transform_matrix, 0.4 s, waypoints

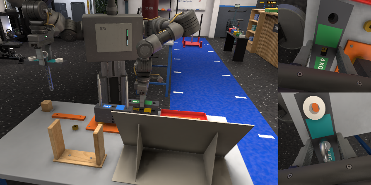R 427 -335 327, 0 0 -100, 93 -36 0, 50. L 446 111 80, 0 0 -100, 93 -36 0, 50. Base. Camera 1349 -108 591, -88 19 -44, 21 98 1
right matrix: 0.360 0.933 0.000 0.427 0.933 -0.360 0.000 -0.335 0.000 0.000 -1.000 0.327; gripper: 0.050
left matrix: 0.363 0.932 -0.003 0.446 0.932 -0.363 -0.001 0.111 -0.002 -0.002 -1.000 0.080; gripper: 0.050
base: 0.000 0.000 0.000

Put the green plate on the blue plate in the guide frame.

right matrix: 0.361 0.932 0.002 0.424 0.932 -0.361 -0.001 -0.335 0.000 0.002 -1.000 0.331; gripper: 0.040
left matrix: 0.365 0.931 0.001 0.451 0.931 -0.365 -0.004 0.097 -0.003 0.002 -1.000 0.188; gripper: 0.040
